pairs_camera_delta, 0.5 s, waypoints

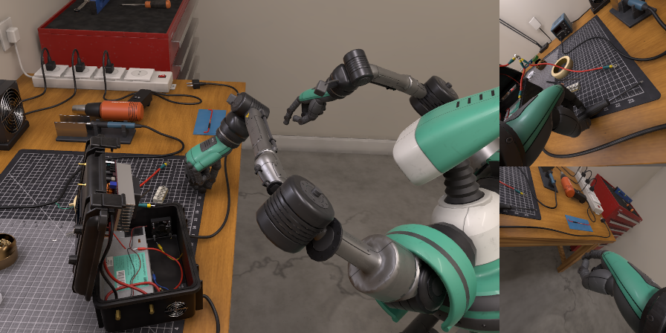R 148 -94 1214, -3 83 56, -69 -43 58, 0, tips 33 78 94, 29 110 121, 5 40 64, -10 37 59, -22 37 55. L -109 42 1114, -3 82 57, 98 -10 18, 5, tips 15 -34 124, 15 -64 125, 6 -45 64, -10 -41 57, -22 -41 52. Camera 685, 3 -83 -56

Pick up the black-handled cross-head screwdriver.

R: position x=+0 y=+0 z=+0 thumb thumb_x=-1 thumb_y=+1 thumb_z=+0 index index_x=+0 index_y=-1 index_z=+0 middle middle_x=+0 middle_y=+0 middle_z=+0 ring ring_x=+0 ring_y=+0 ring_z=+0 little little_x=+0 little_y=+0 little_z=+0 | L: position x=+0 y=-26 z=-13 rotation rx=+19.2 ry=-1.8 rz=+3.8 grip=-5 thumb thumb_x=+1 thumb_y=-4 thumb_z=-1 index index_x=+0 index_y=+2 index_z=+0 middle middle_x=+0 middle_y=+1 middle_z=+6 ring ring_x=+0 ring_y=+1 ring_z=+4 little little_x=+1 little_y=+1 little_z=+4
